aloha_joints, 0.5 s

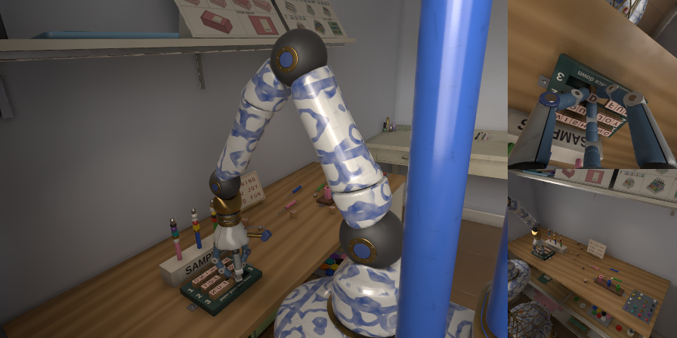R joints -5 17 3 132 1 32 -83, 389 49 41, 0 2 -100, 0 100 2, 15, tips 0 -14 145, 14 7 146, -15 7 145. Torso joints 477. Base. Camera -125 484 546, 65 -69 -32, -74 -66 -9
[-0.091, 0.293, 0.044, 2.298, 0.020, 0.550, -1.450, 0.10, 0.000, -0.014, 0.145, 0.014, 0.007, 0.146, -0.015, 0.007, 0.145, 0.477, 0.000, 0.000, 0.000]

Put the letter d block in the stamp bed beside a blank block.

[-0.091, 0.293, 0.044, 2.299, 0.021, 0.550, -1.450, 0.13, 0.000, -0.016, 0.145, 0.016, 0.008, 0.146, -0.016, 0.008, 0.146, 0.477, 0.000, 0.000, 0.000]
